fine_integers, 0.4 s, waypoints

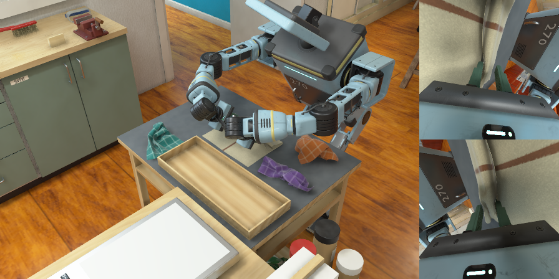R 477 -81 884, -77 7 -64, 64 0 -77, 29. L 476 68 884, -77 -6 -64, -64 1 77, 27. Base. Camera 1425 945 1890, -48 -62 -62, -76 65 -6
47700,-8109,88362,-17100,-16465,7306,2906,47576,6777,88406,17019,-16650,-7335,2731,0,0,0

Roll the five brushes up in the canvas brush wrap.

51406,-8229,91174,-19260,-18819,4471,2908,51267,6806,91139,19088,-18974,-4465,3031,2,4,0
